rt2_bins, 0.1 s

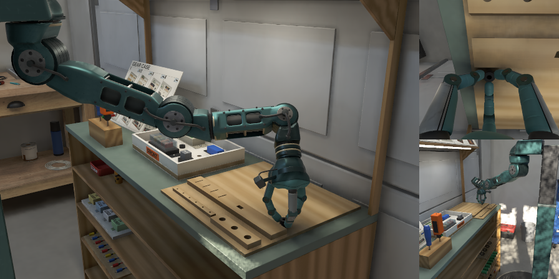R 516 -397 873, 0 0 -100, 49 87 0, 19, tips 0 -19 152, 17 10 152, -13 7 150. Base. Camera -148 -1057 1389, 52 79 -32, 83 -56 -1

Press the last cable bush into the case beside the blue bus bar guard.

0 129 128 128 128 128 128 250 128 128 128 129 129 130 128 128 128 128 128 128
